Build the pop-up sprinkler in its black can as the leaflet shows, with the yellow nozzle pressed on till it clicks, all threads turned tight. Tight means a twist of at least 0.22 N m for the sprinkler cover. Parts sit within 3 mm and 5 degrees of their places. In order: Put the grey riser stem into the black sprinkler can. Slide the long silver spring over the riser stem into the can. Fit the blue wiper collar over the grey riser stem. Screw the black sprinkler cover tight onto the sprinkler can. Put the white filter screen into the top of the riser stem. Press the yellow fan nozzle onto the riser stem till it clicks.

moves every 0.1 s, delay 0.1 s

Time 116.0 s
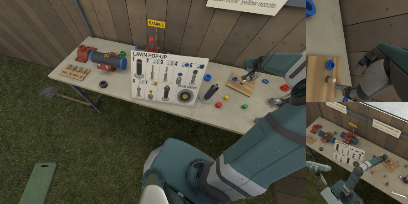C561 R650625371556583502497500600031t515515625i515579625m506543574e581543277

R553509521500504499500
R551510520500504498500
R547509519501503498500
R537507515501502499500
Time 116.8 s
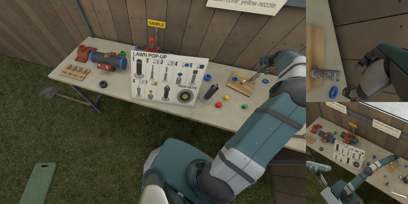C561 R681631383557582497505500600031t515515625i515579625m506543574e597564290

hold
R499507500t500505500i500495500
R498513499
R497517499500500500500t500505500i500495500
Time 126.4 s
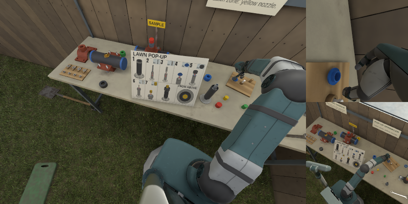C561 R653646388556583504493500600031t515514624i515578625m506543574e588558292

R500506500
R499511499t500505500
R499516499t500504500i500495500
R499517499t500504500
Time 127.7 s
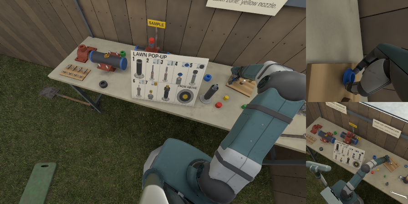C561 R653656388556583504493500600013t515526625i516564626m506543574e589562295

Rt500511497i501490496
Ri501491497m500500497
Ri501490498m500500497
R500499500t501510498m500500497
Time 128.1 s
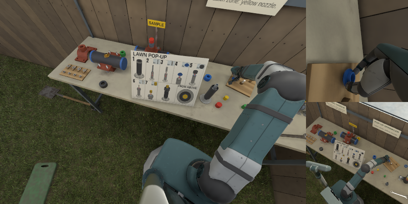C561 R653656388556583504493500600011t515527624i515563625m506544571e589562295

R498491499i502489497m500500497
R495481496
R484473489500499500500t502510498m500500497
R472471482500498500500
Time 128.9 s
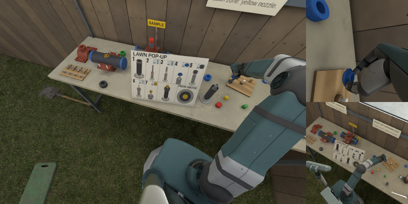C561 R636639377556583508488499599011t515527624i516562625m506544565e576543279

R459475473499496500500
R459476473500495500500m500501499
R459476473500495500500
R458477473499495501500
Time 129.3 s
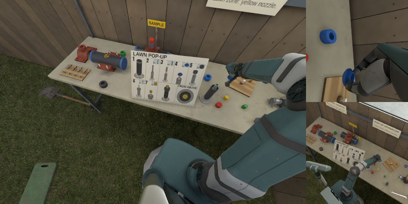C561 R619628366555583511481499598011t515527624i515563625m506544563e565533264

R457477473499494501500
R457478473499494500500
R459480474500494500500
R462483476499494501500
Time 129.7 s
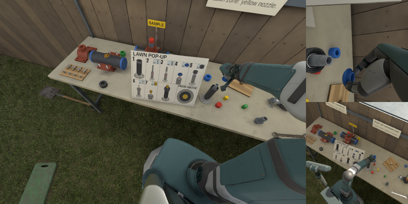C561 R601619354554583516473500596011t515527624i515563625m506545562e556528246

R470488481499495501500
R478494487499496500500
R488498494
hold
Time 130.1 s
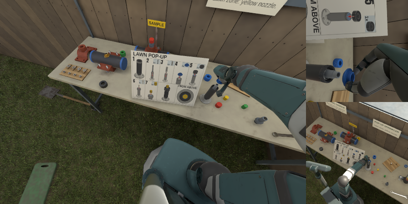C561 R590614347553583519466500594011t515527624i515563625m506545562e552527237

hold
hold
hold
R500505499502499498500
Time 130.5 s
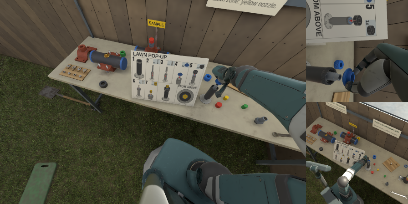C561 R589614347553583519466500594011t515527624i515563625m506545562e552527237

R501510498504498496500
R501511498503498496500
R500510499
R500510500
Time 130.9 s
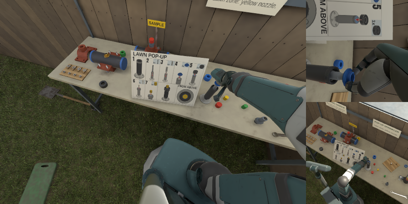C561 R590619347556580523464498593011t515527624i515563625m506545562e553527238

R500509500
R500509500
R500509500
R499509500
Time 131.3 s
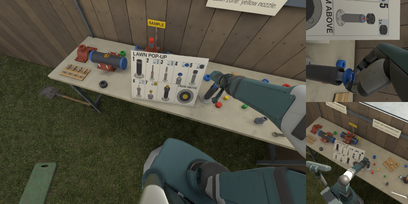C561 R590623347556580523464498593011t515527624i515563625m506545562e553527240

R499509499
R500508499
R500506500
hold
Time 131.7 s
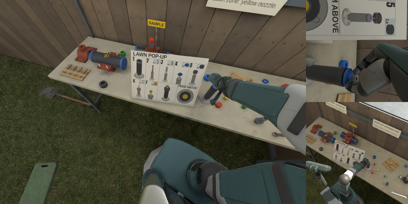C561 R590626346556580523464498593011t515527624i515563625m506545562e554527242

R500501500
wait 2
Rt501507499i501495499
R500499500t500502500i500498500
R500498500t500499500i500501500
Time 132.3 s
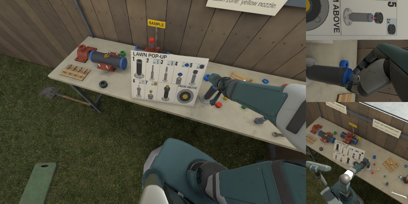C561 R590626347556580523464498593012t515527624i515563625m506545562e554527242

R500495500t500497500i500503500
R500488500t500495500i500505500
R500478500t500483500i500518500m500499505
R497466501500499500500t500475500i500527500m500499506
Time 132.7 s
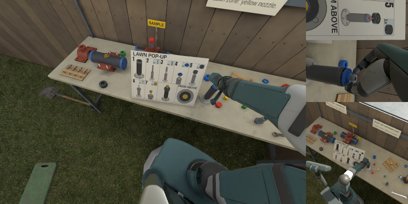C561 R590622346556580523464498593018t515523625i515567625m506545562e553527239

R493457501t500480500m500501507
R486452502500497501500m500500506
R479451503500496501500m500500505
R472454504500494501500m500499504
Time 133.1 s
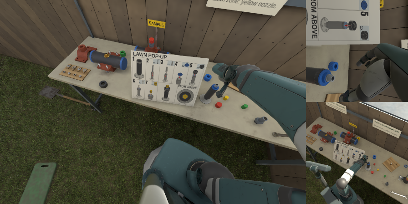C561 R585604347554580525461498592052t515501625i515592625m506544571e550527228

R466459505500492501500
R461464506499491501500
R457468507499490502500
R453472508499490502500
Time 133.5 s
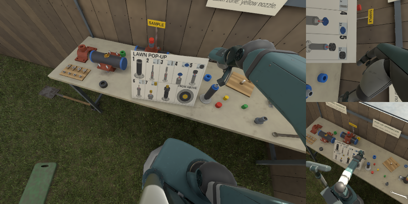C561 R571587349550581531450498587053t515500625i515593625m506543574e551528223

R450477508499489502500
R448481508499489502500
R447484508499489502500
R446486508499489502500
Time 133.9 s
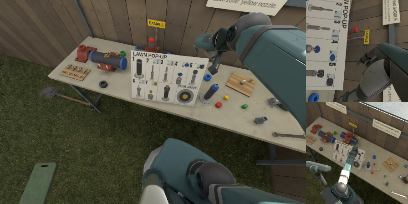C561 R550577353543583537437498578053t515500625i515593625m506543574e553528225

R445489509499489502500
R444492509498489502500
R443495509498489502500
R443497508499490502500
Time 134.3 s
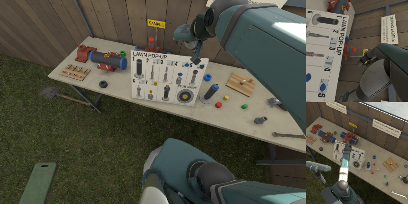C561 R528573356535584540426499567053t515500625i515593625m506543574e553527233

R443499508499490502500
R443502508498491502500
R443504509498491502500
R444506509498492502500
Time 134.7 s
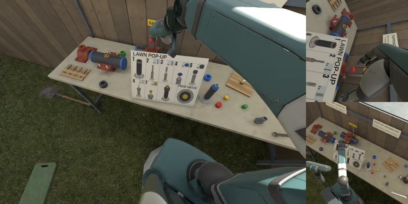C561 R505572360528586542418499557053t515500625i515593625m506543574e549527244

R444508508499492502500
R444510508499492501500
R444512508498493501500
R446514508498494501500
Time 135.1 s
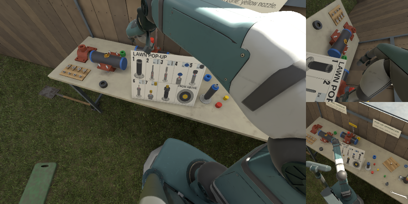C561 R483575364522588543412499547053t515500625i515593625m506543574e541530255

R446516508499494501500
R447518507499494501500
R448520507499495501500
R450523507499496501500
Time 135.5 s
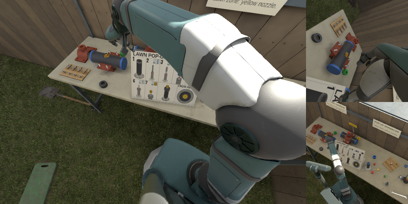C561 R461582368517589542408499539053t515500625i515593625m506543574e530536267

R451525507499496501500
R453528507499496501500
R454530506499497501500
R457533506499497501500
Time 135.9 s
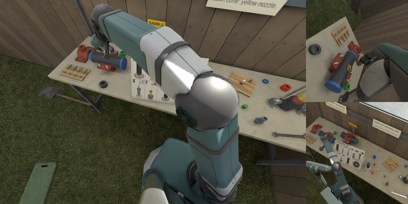C561 R441593371514590541406500534053t515500625i515593625m506543574e517546277

R459535505499497501500
R462538505499497501500
R465541505499498500500
R469545505499498500500
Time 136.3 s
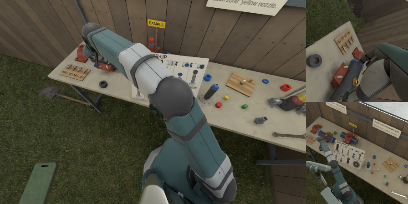C561 R424609374512591539405500530053t515500625i515593625m506543574e506560284

R473547504
R478549503500499501500
R482550502500499501500
R487549501
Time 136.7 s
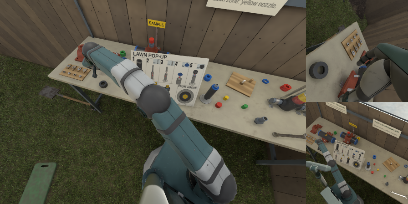C561 R413629375511592538404500528053t515500625i515593625m506543574e498573289

R491544501
R496527500
R499510500
hold
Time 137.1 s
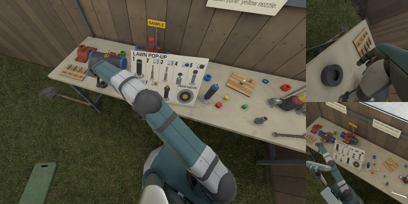C561 R410644376511592538404500528053t515500625i515593625m506543574e496579291

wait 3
R500499500
R500499500
R500499500
hold
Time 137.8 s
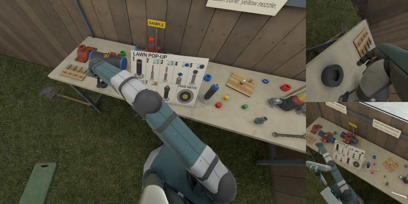C561 R410644376511592538404500528053t515500625i515593625m506543574e496579291

hold
hold
R500509500
R500517500
